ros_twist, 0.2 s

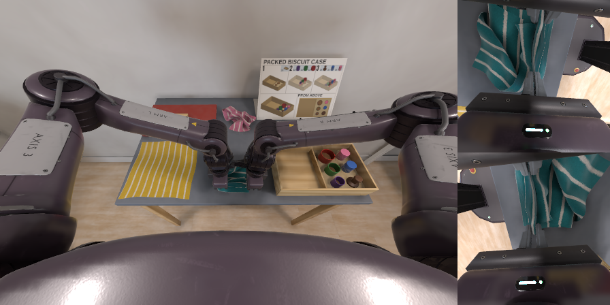R 367 -83 39, 0 6 -100, 100 -1 0, 9. L 370 23 39, 0 -6 -100, -100 0 0, 2. Base. Head 0 56. Camera 127 -1 627, 56 0 -83, 0 -100 0

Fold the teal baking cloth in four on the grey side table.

right_twist: {linear: {x: 0.027, y: -0.001, z: 0.077}, angular: {x: 0.00, y: 0.00, z: 0.00}}
right_gripper: {position: 0.006}
left_twist: {linear: {x: 0.029, y: -0.002, z: 0.075}, angular: {x: 0.00, y: 0.00, z: 0.00}}
left_gripper: {position: 0.003}
cmd_vel: {linear: {x: 0.000, y: 0.000}, angular: {z: 0.00}}
head: {pan: 0.00, tilt: 0.00}
